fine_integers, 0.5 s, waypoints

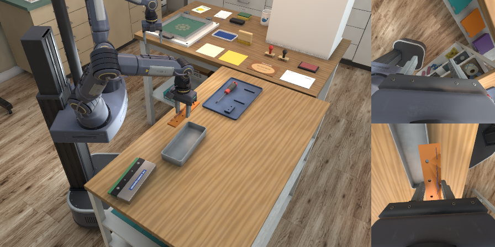R 477 -206 127, 0 1 -100, -85 53 0, 41. L 293 417 151, 0 1 -100, 99 15 0, 80. Camera 493 -1262 996, 0 75 -66, 100 1 1
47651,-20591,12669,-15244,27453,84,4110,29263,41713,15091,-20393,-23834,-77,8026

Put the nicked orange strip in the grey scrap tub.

48604,-18057,12668,-15940,27051,97,3126,26994,43206,15077,-19768,-24335,-67,8026
